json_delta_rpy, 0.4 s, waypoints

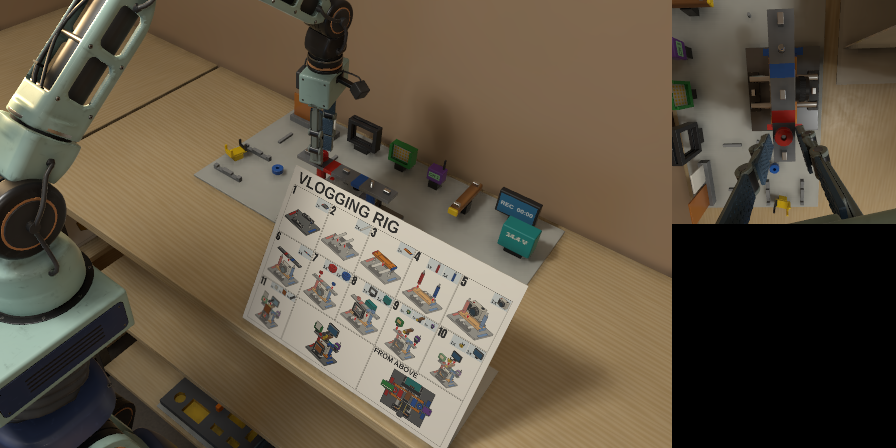R 610 -54 168, 1 0 -100, -97 -25 -1, 38. Base. Camera -198 -658 912, 60 41 -69, 61 -79 5

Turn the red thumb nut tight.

{"arm": {"position": {"x": -0.7, "y": -0.5, "z": -1.8}, "rotation": {"roll": -0.1, "pitch": 0.1, "yaw": 41.9}}, "base": {"forward": -0.1, "left": -0.2, "turn_left": 0.0}}
